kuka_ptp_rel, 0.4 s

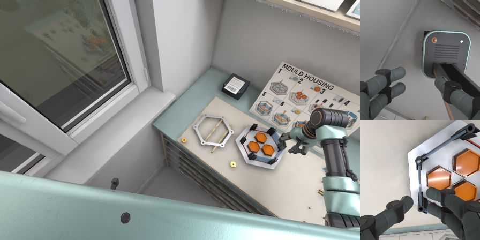R joints 9 28 88 27 -97 -57, 464 -399 134, 0 -1 -100, 57 82 -1, 17, tips 0 -18 145, 12 16 147, -12 17 147. L joints -55 1 136 1 -81 91, 133 246 105, 0 0 -100, 0 -100 0, 38, tips 0 28 146, 12 -27 147, -12 -27 147. Torso joints 930. Base. Camera 122 21 826, 51 7 -86, 15 -99 1

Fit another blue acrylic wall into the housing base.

R: PTP_REL {A1 0.52, A2 -1.19, A3 0.39, A4 -1.57, A5 -1.00, A6 0.17}
R: GRIP(17.3)
L: PTP_REL {A1 0.74, A2 3.63, A3 -0.53, A4 2.50, A5 -0.34, A6 2.57}
SET_base({forward -28.4, left -82.2, turn_left 3.90})
